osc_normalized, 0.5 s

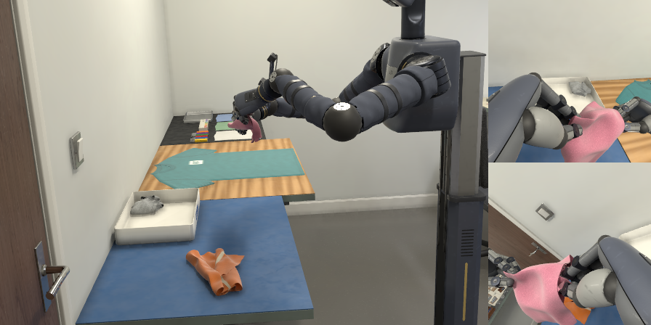R 578 -122 359, -9 99 -14, 100 9 -1, 0, tips 14 42 125, 22 52 126, 5 45 124, -12 47 121, -28 49 109. L 572 -14 410, 2 -76 -65, -100 -3 0, 0, tips 15 -35 125, 20 -51 126, 4 -49 127, -12 -47 121, -27 -49 109. Base. Camera 556 1844 748, 2 -97 -26, -100 0 -6

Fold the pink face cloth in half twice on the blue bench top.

[0.004, -0.030, 0.195, -0.533, -0.048, -0.018, 1.00, 0.000, 0.000, 0.000, 0.000, 0.000, 0.000, 0.000, 0.000, 0.000, 0.000, 0.000, 0.000, 0.000, 0.000, 0.000, 0.001, 0.041, -0.192, -0.108, 0.007, 0.000, 1.00, 0.000, 0.000, 0.000, 0.000, 0.000, 0.000, 0.000, 0.000, 0.000, 0.000, 0.000, 0.000, 0.000, 0.000, 0.000, 0.000, 0.000, 0.000]
